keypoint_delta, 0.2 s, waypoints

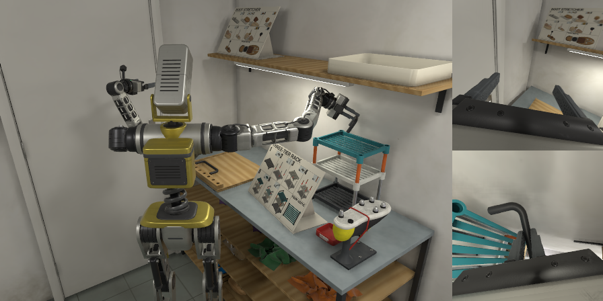R 593 487 1542, 86 48 -16, 47 -88 -5, 14. L -420 339 1735, 47 7 88, 88 7 -47, 110. Base. Camera 914, -1 38 92, 100 3 0

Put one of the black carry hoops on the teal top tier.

R518501475509472471493495470 L500500500 B500500500
